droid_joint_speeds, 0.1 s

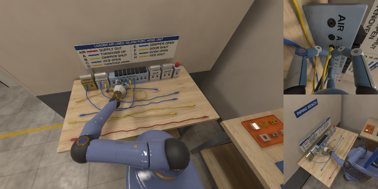R joints -81 86 -67 108 38 -14 79, 660 165 63, 93 -25 -26, 11 -50 86, 9, tips 0 -14 131, 8 5 132, -11 7 132. Torso joints 543. Base. Head -12 52. Camera 13 135 710, 60 -13 -79, -21 -98 0

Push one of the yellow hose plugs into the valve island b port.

[0.10, -0.06, -0.05, -0.19, -0.06, 0.31, -0.08, 1.00, 0.000, 0.000, 0.000, -0.056, -0.036, -0.070, 0.020, 0.021, 0.005, -0.002, 0.000, 0.000, 0.00, 0.00, 0.00]
